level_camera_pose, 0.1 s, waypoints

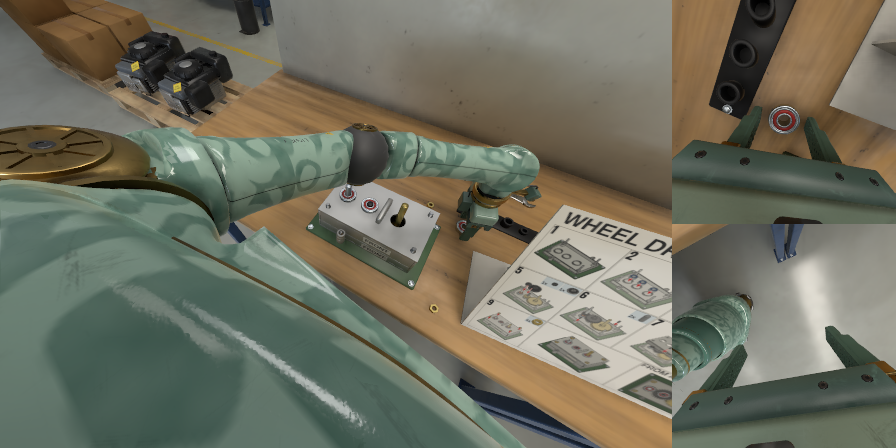R 445 409 -355, 1 100 -1, 77 -1 -64, 110. L 343 517 292, 10 99 -3, -30 0 -95, 60. Base. Head 40 60. Camera 539, 0 87 50, 100 0 0
R611602161501600499577499436110 L586629323510599497470500405060 B500500500 E500500

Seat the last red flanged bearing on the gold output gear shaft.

R611602161501600500576499435110 L586629323509600497470500405020 B501500500
